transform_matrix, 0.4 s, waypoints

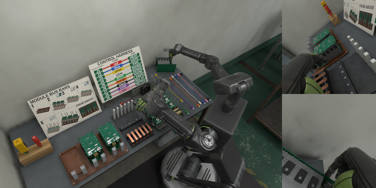R 628 -536 90, 1 1 -100, 61 -79 0, 2, tips 16 34 123, 16 58 123, 6 43 73, -10 40 65, -22 39 59. L 491 96 176, 9 14 -99, -35 -92 -16, 96, tips 16 21 118, 21 -115 119, 4 -116 120, -13 -116 116, -28 -112 96. Base. Camera 76 835 1339, 33 -54 -78, -82 -57 5
right matrix: 0.791 0.612 0.009 0.628 0.612 -0.791 0.008 -0.536 0.012 -0.001 -1.000 0.090; gripper: 0.002; thumb: 0.016 0.034 0.123; index: 0.016 0.058 0.123; middle: 0.006 0.043 0.073; ring: -0.010 0.040 0.065; little: -0.022 0.039 0.059
left matrix: 0.933 -0.348 0.086 0.491 -0.358 -0.923 0.139 0.096 0.031 -0.161 -0.987 0.176; gripper: 0.096; thumb: 0.016 0.021 0.118; index: 0.021 -0.115 0.119; middle: 0.004 -0.116 0.120; ring: -0.013 -0.116 0.116; little: -0.028 -0.112 0.096
base: 0.000 0.000 0.000

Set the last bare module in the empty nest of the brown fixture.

right matrix: 0.791 0.612 0.008 0.628 0.612 -0.791 0.007 -0.537 0.011 0.000 -1.000 0.089; gripper: 0.009; thumb: 0.015 0.027 0.125; index: 0.016 0.060 0.126; middle: 0.006 0.043 0.074; ring: -0.010 0.040 0.066; little: -0.021 0.039 0.059
left matrix: 0.933 -0.348 0.086 0.491 -0.358 -0.923 0.140 0.096 0.031 -0.162 -0.986 0.176; thumb: 0.016 0.021 0.117; index: 0.021 -0.114 0.119; little: -0.028 -0.113 0.096
